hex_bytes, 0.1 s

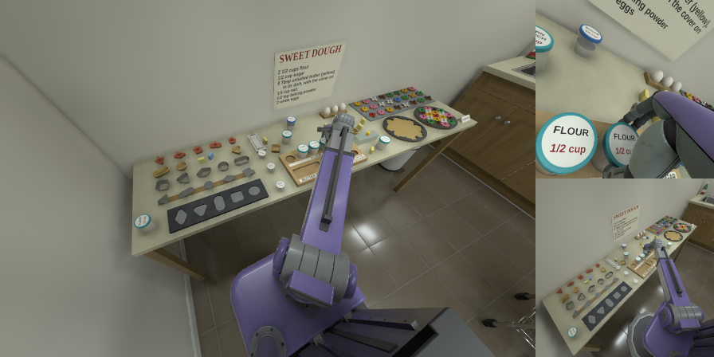R 306 649 732, 0 100 0, 8 0 100, 51, tips 15 12 123, 24 78 123, 6 78 123, -8 30 69, -17 31 61. Base. Camera 722, 0 80 60, 100 0 0

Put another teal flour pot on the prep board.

8008008008008008006CF800800800800800800800812801800800800800800800800800800
